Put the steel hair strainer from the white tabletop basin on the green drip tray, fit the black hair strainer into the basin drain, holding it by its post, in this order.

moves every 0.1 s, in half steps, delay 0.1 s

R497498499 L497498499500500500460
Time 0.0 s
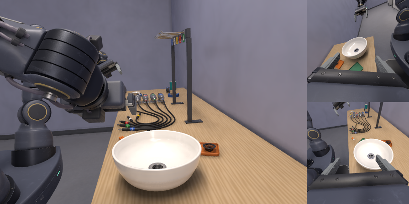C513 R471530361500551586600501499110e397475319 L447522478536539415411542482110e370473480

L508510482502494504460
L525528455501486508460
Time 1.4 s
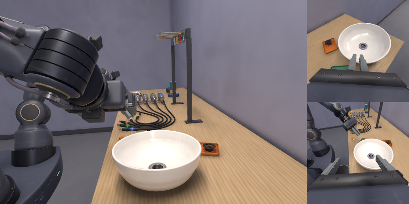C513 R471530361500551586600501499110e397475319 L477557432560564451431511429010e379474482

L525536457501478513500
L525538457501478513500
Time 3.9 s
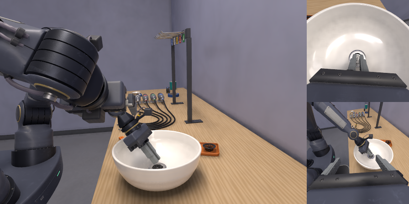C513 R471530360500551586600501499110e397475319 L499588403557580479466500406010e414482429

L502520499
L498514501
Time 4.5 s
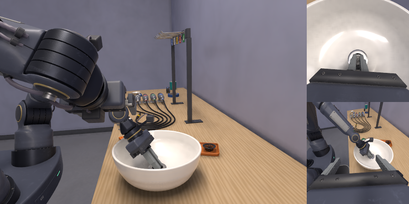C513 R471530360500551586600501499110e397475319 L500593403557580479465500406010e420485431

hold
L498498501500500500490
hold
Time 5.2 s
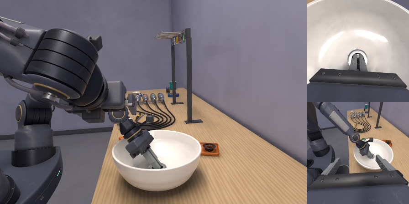C513 R471530360500551586600501499110e397475319 L499593403557580479465500406005e420485431

L499496503
L499486503
L499470503
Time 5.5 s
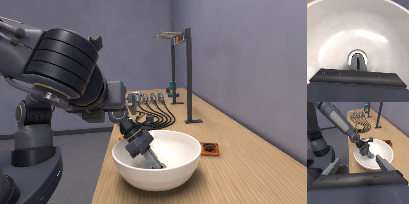C513 R471530360500551586600501499110e397475319 L500593403557580479466500406004e419485431

L496446510500496500500
L494428522500494500500e444470486
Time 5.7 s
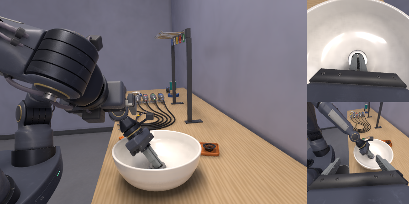C513 R471530360500551586600501499110e397475319 L500590403557580479465500406004e417484430

L491416541500490500500
L489414563500486500500
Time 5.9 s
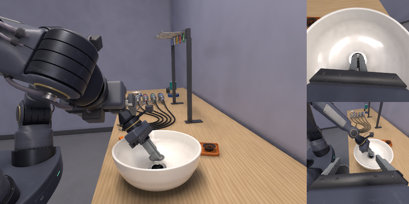C513 R471530360500551586600501499110e397475319 L499583405557580480467500405004e411481428

L487424577500484500500
L484436591500482500500
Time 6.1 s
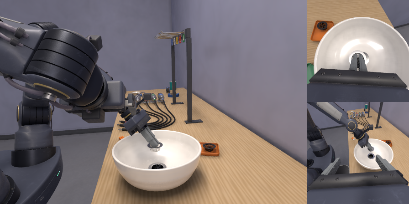C513 R471530360500551586600501499110e397475319 L498573412558580483472500404004e404477429

L482456601500482500500
L480474608500482500500
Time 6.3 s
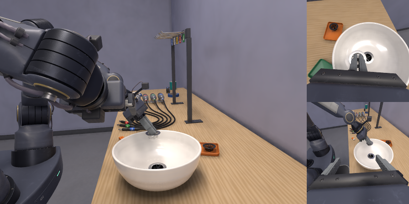C513 R471530360500551586600501499110e397475319 L496566421559580487479500402004e398474431

L479492611500480500500
L479508611500480500500
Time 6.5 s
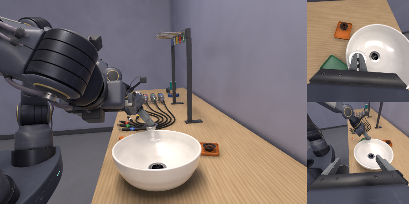C513 R471530360500551586600501499110e397475319 L494563433560579491485500401004e395472435

L482532603501482502500
L483554589501484502500
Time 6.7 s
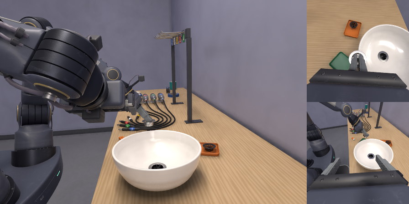C513 R471530360500551586600501499110e397475319 L492564445561579495493499400004e394471440

L487578568502484499500
L489590546502484499500
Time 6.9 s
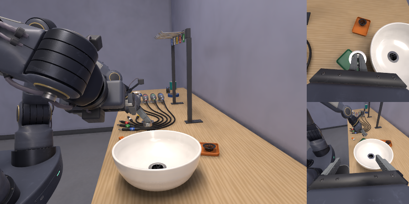C513 R471530360500551586600501499110e397475319 L491570455560580499499500400004e397472446

L492584523500488500500
L495564509500492500500
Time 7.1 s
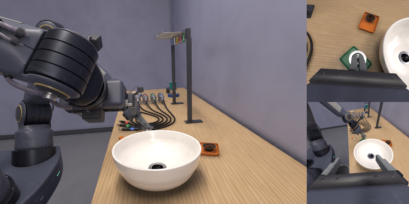C513 R471530361500551586600501499110e397475319 L490580460560580503505500400004e404474451

L496532502
L496510500
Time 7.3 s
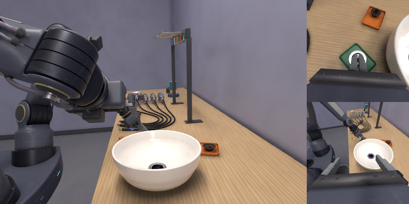C513 R471530361500551586600501499110e397475319 L490587461560580505508500400004e409477456

hold
hold
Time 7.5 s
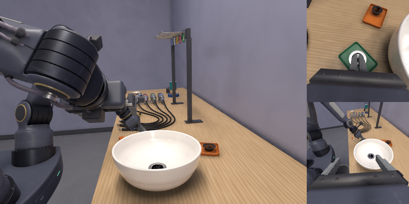C513 R471530361500551586600501499110e397475319 L489589461560580506509500400004e410477458

L500512500499500498500
L500526500
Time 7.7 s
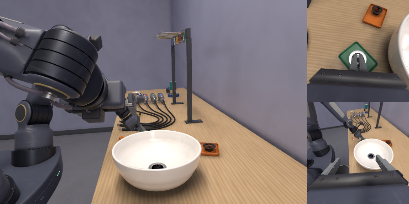C513 R471530361500551586600501499110e397475319 L489589461560580505509500400004e410477458

L498528501
L498524501497500499500
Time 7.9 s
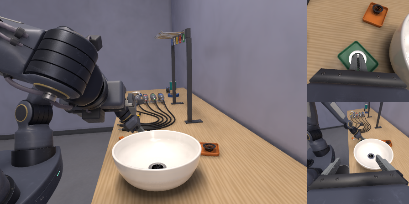C513 R471530360500551586600501499110e397475319 L490592461560580505509500400004e412479461

L498518501
L498512501500500500500
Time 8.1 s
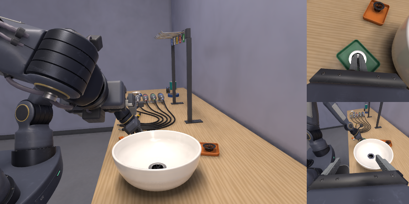C513 R471530360500551586600501499110e397475319 L490595461561579505509499400004e415481464

hold
L498500501
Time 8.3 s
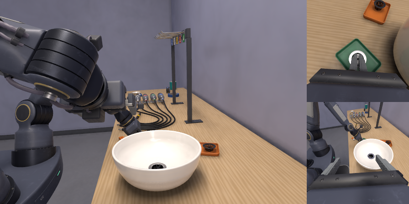C513 R471530361500551586600501499110e397475319 L490596461561579505509499400004e416482465

L498500501
hold
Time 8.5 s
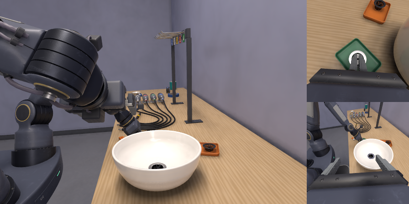C513 R471530360500551586600501499110e397475319 L490596461561579505509499400004e416482465

L498500501500500500510
L498498501500500500505
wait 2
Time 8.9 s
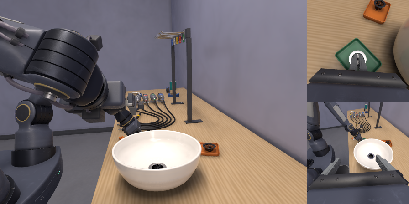C513 R471530361500551586600501499110e397475319 L489596461560579505509499400004e416482465

hold
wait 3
L500484500
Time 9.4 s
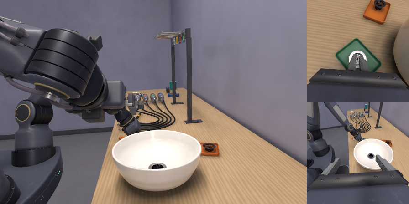C513 R471530361500551586600501499110e397475319 L490596461560579505509499400009e416482465

L503468501
L523456503
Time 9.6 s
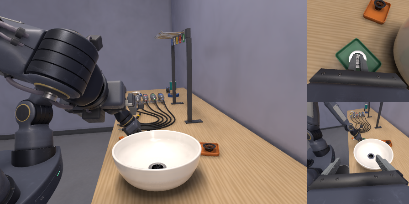C513 R471530361500551586600501499110e397475319 L490595461560580505509499400009e415481464

L546454507500502500500
L569462504502504499500
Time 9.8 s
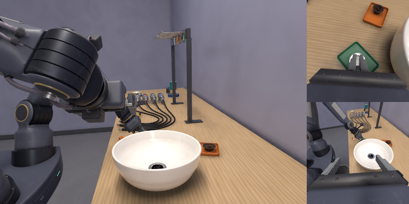C513 R471530361500551586600501499110e397475319 L492590461561579505509499400009e413479460

L587468500501504497500
L595478493501504497500e546530465
